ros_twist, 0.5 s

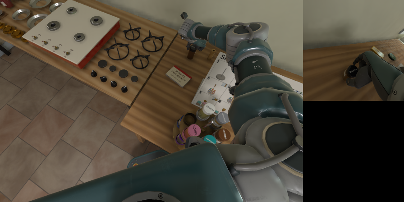R 650 -458 85, 21 -1 -98, -6 -100 0, 33, tips 15 13 124, 15 80 125, 6 44 69, -10 40 61, -22 41 55. Base. Head -17 66. Camera 112 -23 730, 39 -12 -91, -30 -95 0

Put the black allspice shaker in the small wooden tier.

twist: {linear: {x: -0.007, y: 0.001, z: 0.003}, angular: {x: 0.00, y: 0.00, z: 0.00}}
gripper: {position: 0.032}
thumb: {thumb_x: 0.000, thumb_y: 0.005, thumb_z: 0.000}
index: {index_x: 0.000, index_y: -0.006, index_z: 0.000}
middle: {middle_x: 0.000, middle_y: -0.001, middle_z: 0.006}
ring: {ring_x: 0.000, ring_y: -0.001, ring_z: 0.004}
little: {little_x: 0.001, little_y: -0.004, little_z: 0.010}
cmd_vel: {linear: {x: 0.000, y: 0.000}, angular: {z: 0.000}}
head: {pan: 0.00, tilt: 0.00}
